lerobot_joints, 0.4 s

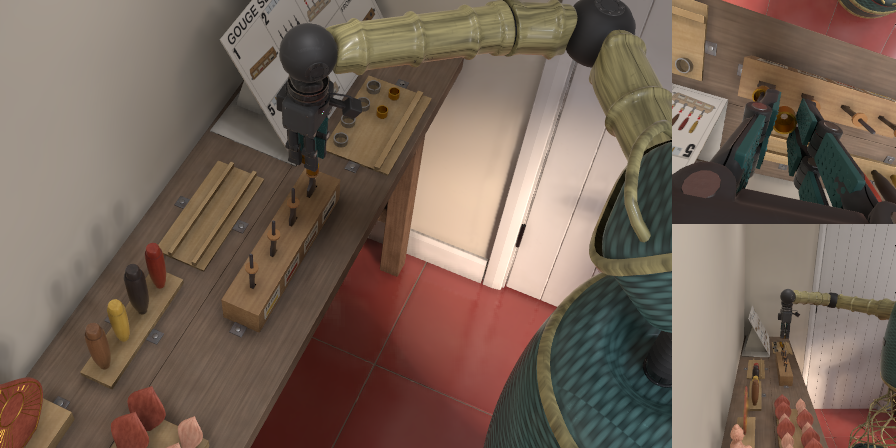R joints 87 38 98 104 89 97 -136, 733 -91 205, 0 -1 -100, -37 93 -1, 19. Torso joints 632. Base. Camera -61 630 1497, 41 -41 -81, -68 -74 3
{"j1.pos": 87.1, "j2.pos": 37.6, "j3.pos": 97.8, "j4.pos": 103.7, "j5.pos": 88.9, "j6.pos": 96.6, "j7.pos": -135.7, "grip.pos": 17, "t1.pos": 632.0, "forward.pos": 0.0, "left.pos": 0.0, "turn_left.pos": 0.0}

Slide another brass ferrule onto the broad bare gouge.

{"j1.pos": 86.4, "j2.pos": 34.1, "j3.pos": 96.7, "j4.pos": 104.2, "j5.pos": 88.1, "j6.pos": 95.4, "j7.pos": -131.9, "grip.pos": 0, "t1.pos": 631.5, "forward.pos": 0.0, "left.pos": 0.0, "turn_left.pos": 0.0}
